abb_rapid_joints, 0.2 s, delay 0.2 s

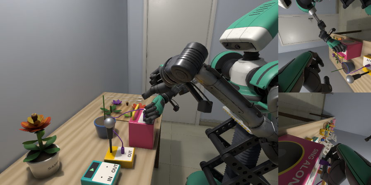R joints 60 21 -63 104 25 -46 -38, 573 105 154, 87 7 -48, -8 100 1, 1, tips 15 36 104, 18 59 107, 7 45 63, -10 41 57, -22 42 51. L joints 68 55 -18 81 115 -94 -112, 558 296 346, 68 -40 -61, 51 86 0, 18, tips 17 -23 107, 17 -70 108, 6 -44 74, -10 -40 66, -22 -39 59. Torso joints 213. Base. Camera 584 790 527, 1 -94 -33, -100 -1 1
T_ROB_R: MoveAbsJ [60.5,21.3,-63.2,104.3,24.9,-45.6,-38.1], vmax, fine, tool0;
T_ROB_R: g_MoveTo 1.4;
T_ROB_R: Set_thumb [15.0,35.7,104.5];
T_ROB_R: Set_index [18.1,59.4,107.4];
T_ROB_R: Set_middle [6.6,44.8,62.5];
T_ROB_R: Set_ring [-10.3,41.3,56.5];
T_ROB_R: Set_little [-21.8,41.7,51.4];
T_ROB_L: MoveAbsJ [68.3,54.8,-18.4,81.5,114.9,-94.0,-112.3], vmax, fine, tool0;
T_ROB_L: g_MoveTo 18.4;
T_ROB_L: Set_thumb [17.2,-23.5,106.7];
T_ROB_L: Set_index [16.9,-70.0,107.7];
T_ROB_L: Set_middle [6.4,-43.9,73.8];
T_ROB_L: Set_ring [-9.9,-40.2,66.1];
T_ROB_L: Set_little [-21.6,-38.9,59.1];
Set_torso [212.8];
Set_base [0.0,0.0,0.0];

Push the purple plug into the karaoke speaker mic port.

T_ROB_R: MoveAbsJ [60.7,21.4,-63.4,104.7,25.0,-46.5,-38.1], vmax, fine, tool0;
T_ROB_R: g_MoveTo 4.5;
T_ROB_R: Set_thumb [15.4,32.5,106.0];
T_ROB_R: Set_index [17.9,62.2,107.1];
T_ROB_R: Set_middle [6.6,44.3,62.8];
T_ROB_R: Set_ring [-10.1,41.1,56.7];
T_ROB_R: Set_little [-21.3,41.4,51.4];
T_ROB_L: MoveAbsJ [68.4,54.9,-18.3,81.5,114.9,-94.1,-112.2], vmax, fine, tool0;
T_ROB_L: g_MoveTo 18.5;
T_ROB_L: Set_thumb [17.1,-23.5,106.7];
T_ROB_L: Set_index [16.8,-70.0,107.7];
T_ROB_L: Set_middle [6.4,-43.7,73.3];
T_ROB_L: Set_ring [-9.9,-40.4,65.5];
T_ROB_L: Set_little [-21.6,-39.5,59.2];
